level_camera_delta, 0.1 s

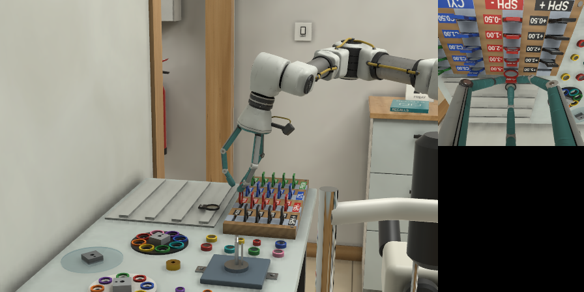R 47 461 1480, -25 97 5, -64 -12 -76, 20, tips 0 -19 199, 16 10 200, -11 6 198. Base. Camera 542, 0 24 97, 100 0 0

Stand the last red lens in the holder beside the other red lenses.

R500507500500499499485t500504499i496495498m499501500 B500500500
